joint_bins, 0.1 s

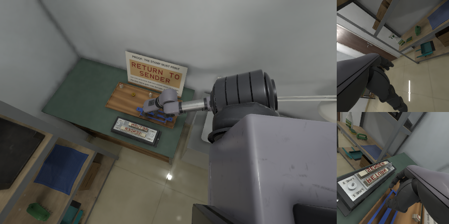R joints -31 30 105 23 -33 6, 317 -402 905, 4 3 -100, 100 7 4, 16, tips 15 25 124, 22 68 126, 5 44 74, -11 40 66, -27 37 60. L joints -34 5 123 146 57 -149, 276 280 932, -1 34 -94, -92 -37 -12, 96, tips 15 12 123, 26 -105 124, 5 -106 125, -16 -106 122, -40 -102 103. Torso joints 661. Base. Head -83 66. Camera 167 -59 1751, 5 -41 -91, -99 -12 0

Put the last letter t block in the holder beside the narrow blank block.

124 138 118 127 141 145 43 128 128 128 128 128 128 128 128 128 128 128 128 128 128 128 128 128 128 128 128 128 255 128 128 128 128 128 128 128 128 128 128 128 128 128 128 128 128 128 128 128 128 128
